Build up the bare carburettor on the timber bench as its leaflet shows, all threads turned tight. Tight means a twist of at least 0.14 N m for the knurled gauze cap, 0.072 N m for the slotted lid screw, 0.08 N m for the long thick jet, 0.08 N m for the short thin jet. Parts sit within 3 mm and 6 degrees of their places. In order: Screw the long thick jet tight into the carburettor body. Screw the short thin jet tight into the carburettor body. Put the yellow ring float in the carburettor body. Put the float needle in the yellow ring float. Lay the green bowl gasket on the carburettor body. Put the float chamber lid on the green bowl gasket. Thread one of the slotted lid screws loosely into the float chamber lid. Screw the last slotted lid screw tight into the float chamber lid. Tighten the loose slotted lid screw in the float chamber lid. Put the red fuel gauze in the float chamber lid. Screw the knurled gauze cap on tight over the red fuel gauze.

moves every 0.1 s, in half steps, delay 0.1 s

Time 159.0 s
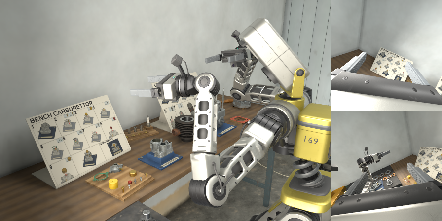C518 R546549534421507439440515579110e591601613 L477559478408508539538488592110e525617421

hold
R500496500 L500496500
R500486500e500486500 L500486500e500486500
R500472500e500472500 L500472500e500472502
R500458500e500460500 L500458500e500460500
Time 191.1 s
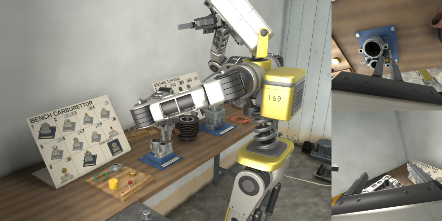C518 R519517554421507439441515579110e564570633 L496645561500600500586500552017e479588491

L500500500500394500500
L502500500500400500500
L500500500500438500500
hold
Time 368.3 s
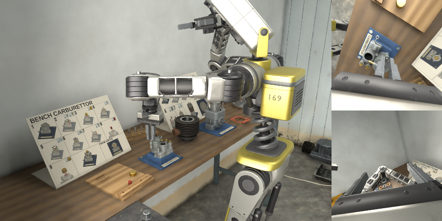C518 R520517554421507439441515579110e564570633 L479642556500600500408500540012e475563488

L500502500
hold
hold
hold
L500500500500544500488
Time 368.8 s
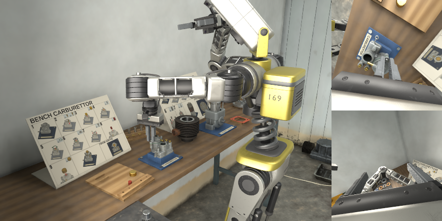C518 R519517554421507439441515579110e564570633 L478643556500600500409500540012e475564488

L500500500500590500500
L500502500500604500500
L498500500500606500500
L498500500500606500500e500496506
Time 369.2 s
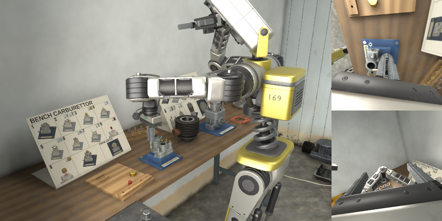C518 R520517554421507439441515579110e564570633 L479643556500600500450500586008e475564488

L498500500500606500500
L498500500500606502500
L498500500500606502500
L500500500500608500500e500496504
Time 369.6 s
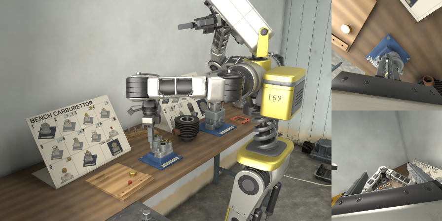C518 R520517554421507439441515579110e564570633 L479643556500600500527500596008e475564488

L500500500500608500500
L500500500500606500500
L500500500500606500500
L500500500500606500500e500496502
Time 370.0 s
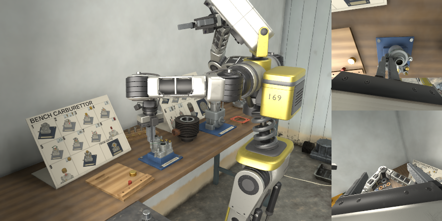C518 R519517554421507439441515579110e564570633 L479643556500600500593500537008e475563488

L500500500500606500500
L500502500500608500500
L498502500500608500500
L498502500500606500500e500494502
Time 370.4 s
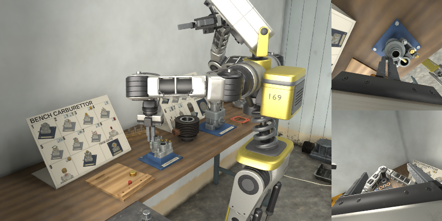C518 R520517554421507439441515579110e564570633 L479643556500600500595500468008e475563488

L498502500500606500500
L498502500500606500500
L498502500500600500500
L498502500500562500500
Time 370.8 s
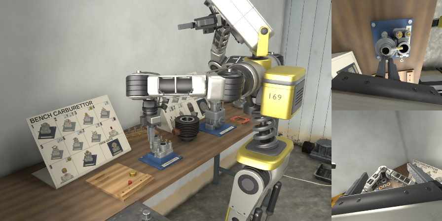C518 R520517554421507439441515579110e564570633 L479643556500600500543500410008e475562489

L498500500500522500500
hold
hold
L498498500500466500510
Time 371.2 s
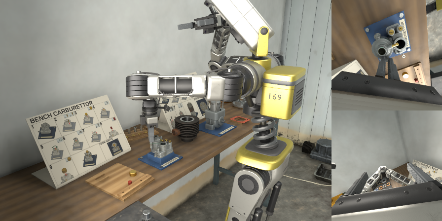C518 R520517554421507439441515579110e564570633 L479643556500600500525500403008e475563489

Re500500502 L498494500500430500505e500494500
L498494500500406502500
L502496502500394500500
L502498500500388500500
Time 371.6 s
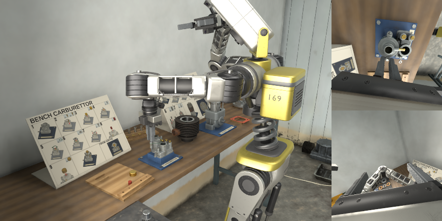C518 R519517554421507439441515579110e564569633 L478642556500600500572500431013e475562488

L500502498500388500500e500500502
L500502500500388500500
L500500502500386500500
L502500500500386500500e500498500
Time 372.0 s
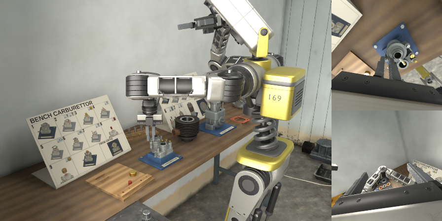C518 R519517554421507439441515579110e564569633 L478642556500600500600500509013e475562488

L500500500500386500500
L498500504500386500500
L500500502500388500500
L500500500500388500500e500500502
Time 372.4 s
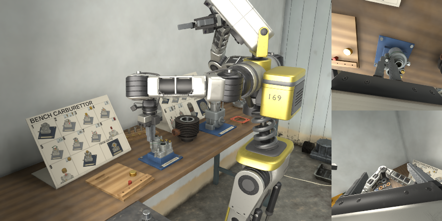C518 R519517554421507439441515579110e564569633 L478642556500600500549500587013e475563488

L500500498500386500500
L498500502500386500500
L500500502500386500500e500500504
L500500500500388500500
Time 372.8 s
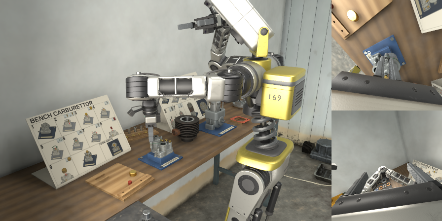C518 R519517554421507439441515579110e564569633 L478642556501600500476500597013e475563488

L500500500500390500500
L500504500498400500500
L500506500498418500500e500500504
L500504500500454500500
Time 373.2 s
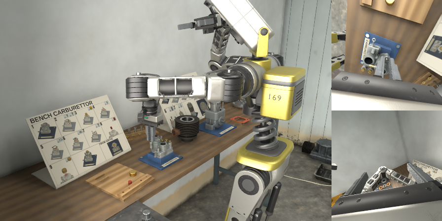C518 R519517554421507439441515579110e564569633 L478643556500600500415500552013e475564488

hold
L500500500500498500500
hold
hold
L500500498500546500487
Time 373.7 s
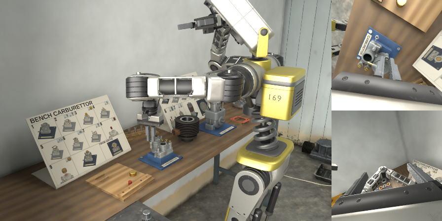C518 R519517554421507439441515579110e564569633 L478643556500600500408500540013e475564488

L500500498500590500500
L498500500500604500500
L498500500500606500500e500496504
L498500500502608500500
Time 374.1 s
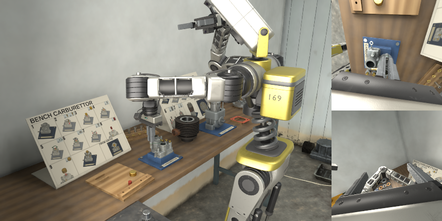C518 R520517554421507439441515579110e564569633 L479643556500600500450501587008e475563488

L498500500502606500500
L500500500500606500500
L500500500500608502500e500494504
L500500500500608502500
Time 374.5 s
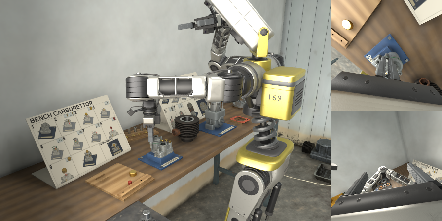C518 R519517554421507439441515579110e564569633 L479643556501600500518500598008e475564488

L500500500500606500500
L500500500500606500500
L500500500500608500500e500498502
L500500500500608500500
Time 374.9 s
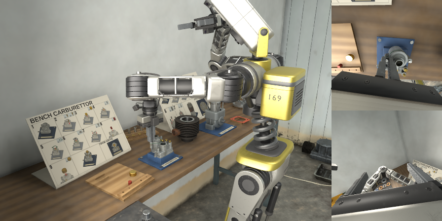C518 R519517554421507439441515579110e564569633 L479643556500600500584500555008e475563488

L500500500500606500500
L500500500500606500500e500494502
L500502500500606500500
L498502500500608500500
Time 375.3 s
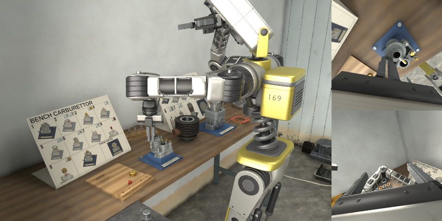C518 R519517554421507439441515579110e564569633 L479643556500600500597500477008e475562489

L498502500500608500500
L498502500500606500500
L498502500502598500500e500496502
L498502500502562500500
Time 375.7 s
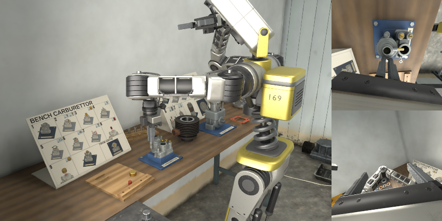C518 R520517554421507439441515579110e564569633 L479643556500600500550500414008e475563489

hold
hold
hold
L498496500500466502510
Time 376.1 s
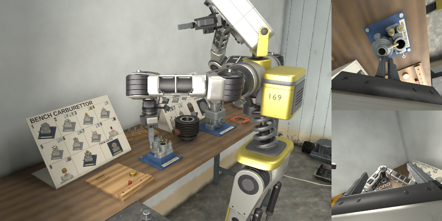C518 R520517554421507439441515579110e564569633 L479643556501600500525500403008e475562489

L498494500500430500505
L500494500500406500500
L502498500498394500500e500496502
L500500500500390500500
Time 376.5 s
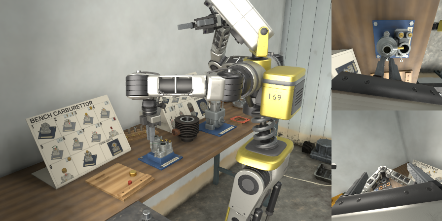C518 R519517554421507439441515579110e564569633 L478642556500600500564500423013e475562488

L500500500500388500500
L500500500500386500500
L500500500500386500500e500498502
L500500500500386500500
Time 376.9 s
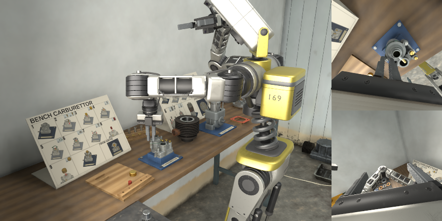C518 R519517554421507439441515579110e564569633 L479642556500600500600500497013e475562488

L500500500500386500500
L498500504500386500500
L500500500500386500500e500498502
L502500500500388500500
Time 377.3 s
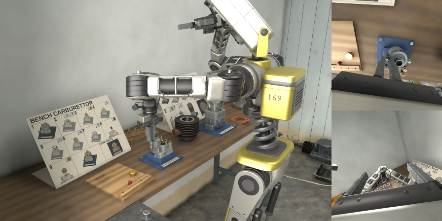C518 R519517554421507439441515579110e564569633 L478642556500600500567500574013e475563488

L500500500500388500500
L498500502500386500500
L498500502500386500500e500498502
L500500500500386500500
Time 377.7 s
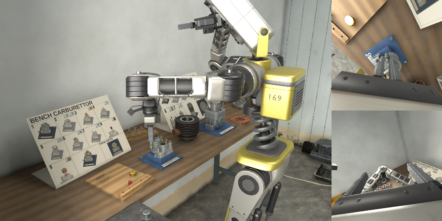C518 R519517554421507439441515579110e564569633 L478642556500600500488500599013e475563488

L502500500500388500500
L500504500500402500500
L500506500500420500500e500500502
L500504500500452500500
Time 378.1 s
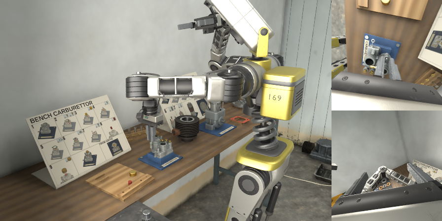C518 R519517554421507439441515579110e564569633 L478643556500600500415500553013e475563488

L500502500
hold
hold
L500500500500546500487
